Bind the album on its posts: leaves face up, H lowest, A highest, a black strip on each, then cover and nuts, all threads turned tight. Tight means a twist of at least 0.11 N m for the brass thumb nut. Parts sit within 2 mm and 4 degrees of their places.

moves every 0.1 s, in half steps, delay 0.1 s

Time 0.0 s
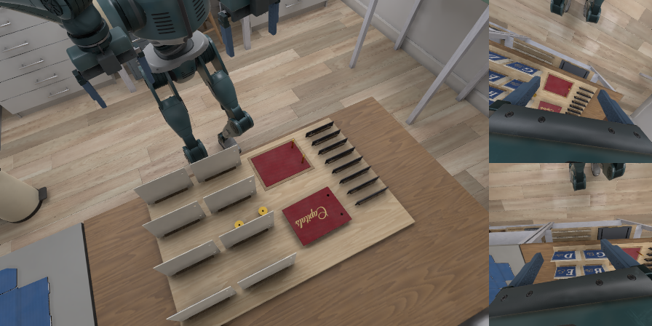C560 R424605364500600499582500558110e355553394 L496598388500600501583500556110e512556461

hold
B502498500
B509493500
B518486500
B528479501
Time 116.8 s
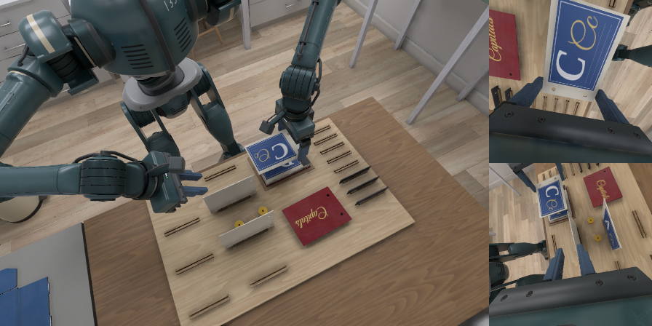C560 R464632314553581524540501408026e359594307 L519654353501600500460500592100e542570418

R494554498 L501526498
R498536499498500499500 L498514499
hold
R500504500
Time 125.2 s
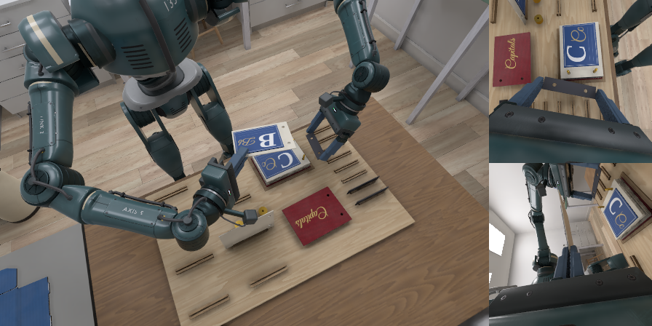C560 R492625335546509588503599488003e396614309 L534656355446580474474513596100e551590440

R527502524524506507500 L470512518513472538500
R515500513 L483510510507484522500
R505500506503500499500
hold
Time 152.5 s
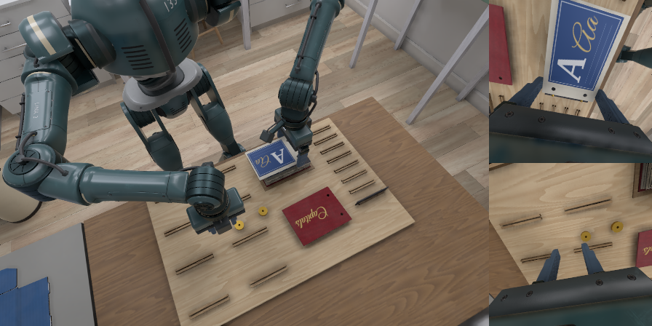C560 R474655298500600500591500541042e400596307 L519659352501600500460500591100e542571416

hold
hold
L508500503
L515500506e509512511
L522502510e513518516
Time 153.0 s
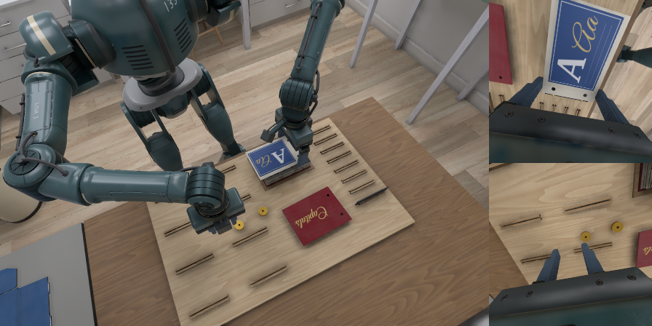C560 R474655298500600500591500541042e400596307 L520659353501600500459500591100e542571417

L522502510502500501500e514518519
L515502506
hold
L502506501
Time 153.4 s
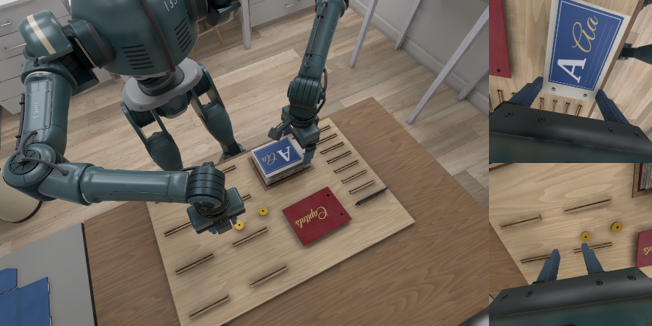C560 R474655298500600500591500541042e400596307 L524659354501600501459499591100e544574420

L502512501
L502520501
L500522500
L500514500
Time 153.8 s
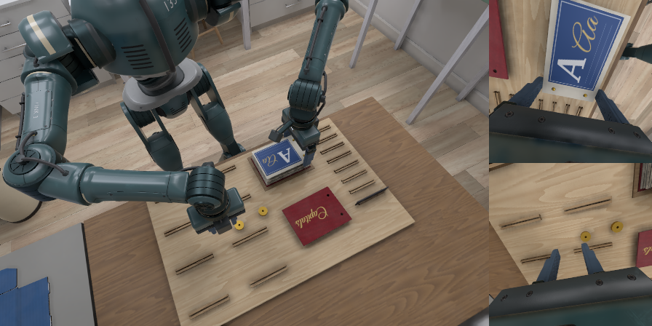C560 R474655298500600500591500541042e400596307 L524662354501600501459499591100e544575420

hold
hold
L500500500500500500511
hold
hold
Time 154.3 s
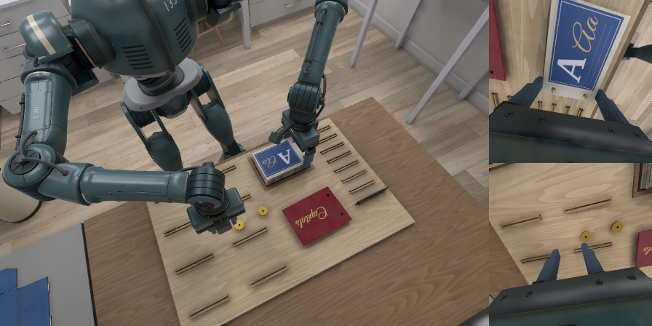C560 R474655298500600500591500541042e400596307 L524664354501600501459499591102e544576419

hold
L500498500
L505486496499504497500
L511472491497510493500
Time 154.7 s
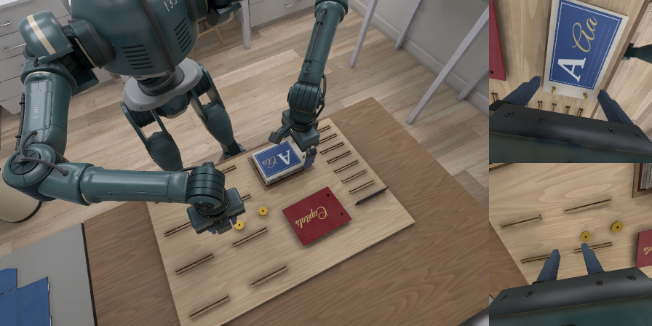C560 R474655298500600500591500541042e400596307 L524663354501600501460500592110e544576419

L534468475493526485500
L557472459491542477500
R503500499 L578484447488558468500e492490487
R508502503 L586492438487568462500e498506492
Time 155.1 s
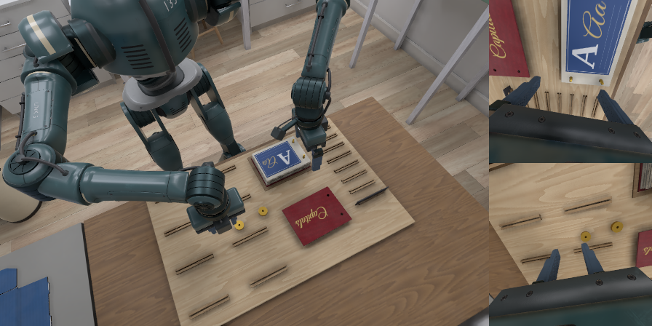C560 R474655298500600500591500541042e400596307 L533657348513599494482508598110e544574419

R525508513 L593498435486570461500e506522499
R542516519 L594500434486570461500e510530507
R542528519 L596500435486572461500e508526506
R528536512 L591500434486572461500e510534510
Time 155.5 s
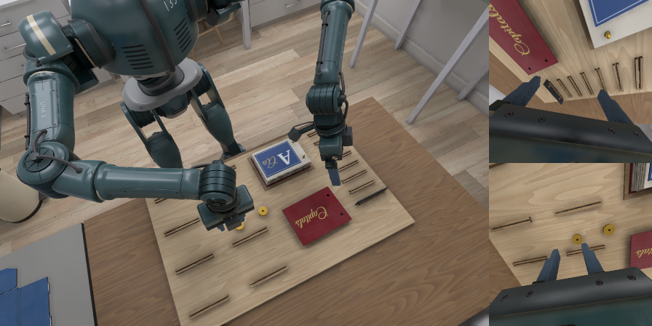C560 R481658301500600500591500541042e407597309 L554657333532590470541515590110e545578419

R513530506 L585498440484572460500e514538519
R504516501 L573502450483570461500e514536519
L549510468485564465500
R498502499 L526522484487554469500
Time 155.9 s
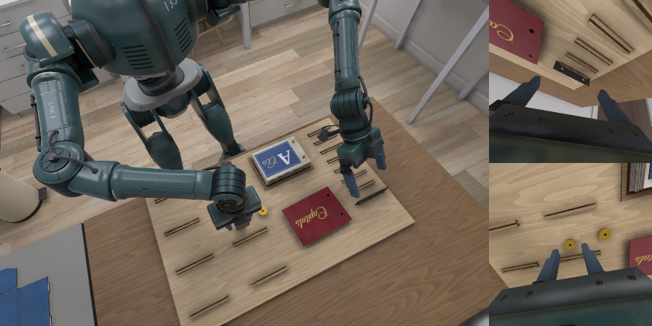C560 R483662302500600500591500541042e409599310 L568657323534578447578508562110e546583421

L509528494492538480500
L503528499495520489500
L500518500
R500500500
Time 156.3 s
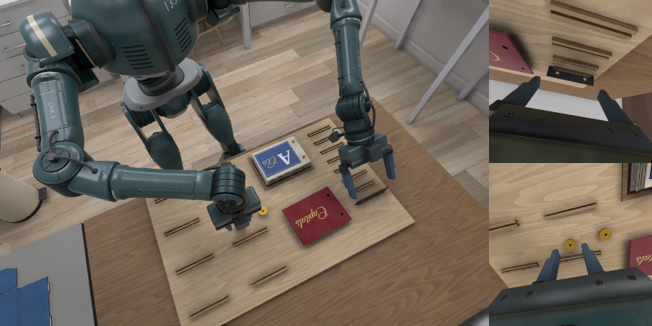C560 R483662302500600500591500541042e409599310 L570663322529571436591500541110e548588424

hold
L500502500500500500500
hold
hold
R500506500500504500500 L499504497
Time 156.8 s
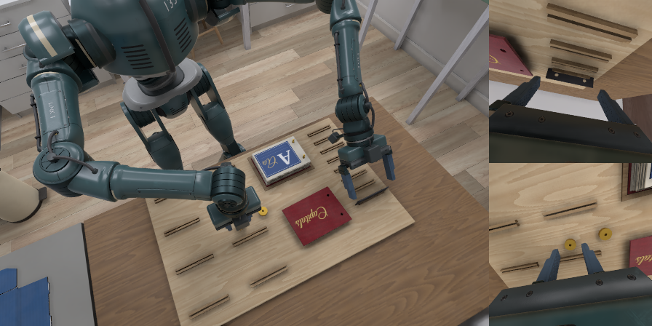C560 R483662302500600500591500541042e409599310 L570663322529571436591500541110e548589424

R500514500500512500500 L501510496
R500528500500524500500 L503522492
R500536500498532499490 L505528489
R500532500498530499500 L505526489
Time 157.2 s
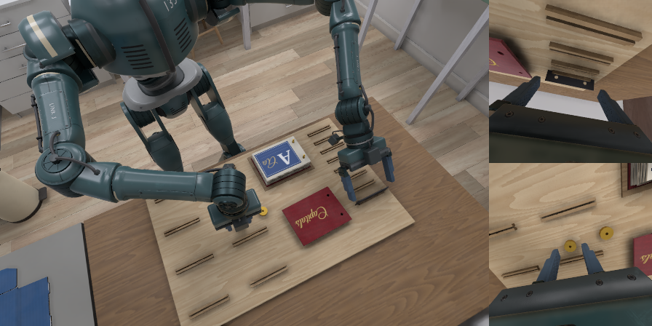C560 R483665302500600500594500533042e409601310 L570665321529571436591500541110e548591423

R499520502500520500500 L503516492
R500510500
R500504500500502500500
hold
